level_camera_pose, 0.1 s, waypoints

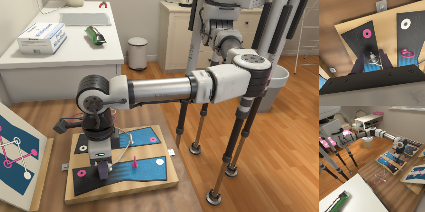R -119 468 375, 0 100 -1, -23 1 97, 41. Base. Camera 505, 4 58 82, 100 -6 0
R470617344500600499477501597041 B500500500

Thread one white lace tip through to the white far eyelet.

R470617344499600499477501597001
